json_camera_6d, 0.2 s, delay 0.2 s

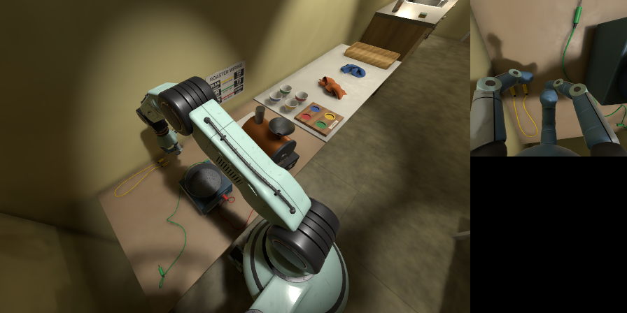R -297 -16 824, 11 60 79, 21 76 -61, 22, tips 0 -36 141, 1 0 141, 18 -10 95. Base. Camera 772, 0 -58 -82
{"arm": {"position": [-0.297, -0.016, 0.824], "rotation": [0.971, -0.237, 0.041, 0.213, 0.764, -0.609], "gripper": 0.022, "thumb": [0.000, -0.036, 0.141], "index": [0.001, 0.000, 0.141], "middle": [0.018, -0.010, 0.095]}, "base": [0.000, 0.000, 0.000]}

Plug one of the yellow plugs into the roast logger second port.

{"arm": {"position": [-0.380, 0.023, 0.859], "rotation": [0.750, -0.631, 0.197, 0.646, 0.635, -0.424], "gripper": 0.023, "thumb": [0.000, -0.036, 0.142], "index": [0.001, 0.001, 0.142], "middle": [0.018, -0.010, 0.096]}, "base": [0.000, 0.000, 0.000]}
